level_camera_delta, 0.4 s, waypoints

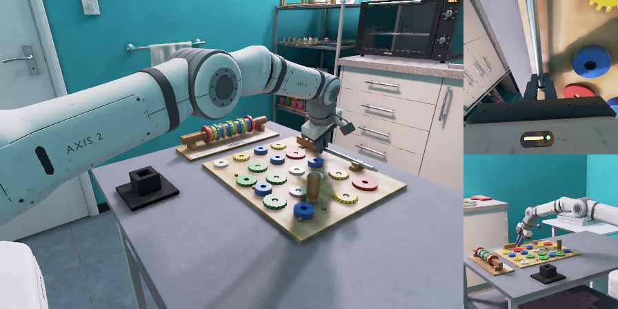R 253 356 809, 20 88 43, -77 42 -49, 11. Base. Camera 389, -2 42 91, 100 4 0

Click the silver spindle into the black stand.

R486468499499499500489 B500500500
